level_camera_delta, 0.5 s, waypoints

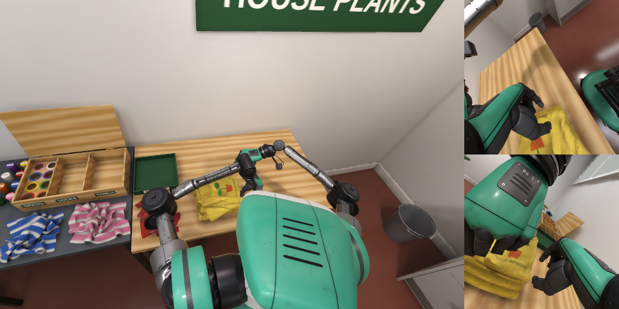R 117 820 592, -34 94 -5, -93 -34 -15, 20, tips 15 22 124, 15 71 126, 6 43 75, -10 40 66, -21 39 60. L 148 824 466, -31 94 -12, -87 -33 -36, 20, tips 15 -22 125, 15 -71 125, 6 -44 74, -10 -40 66, -22 -39 60. Base. Camera 971, 8 76 64, 99 -10 0

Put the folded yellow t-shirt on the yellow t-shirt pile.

R494475505499529489499t501500500i500500500m500500500r500499499l499500500 L416475483519433485499t500499499i500500501m500500499r500500499l500500500 B500500500
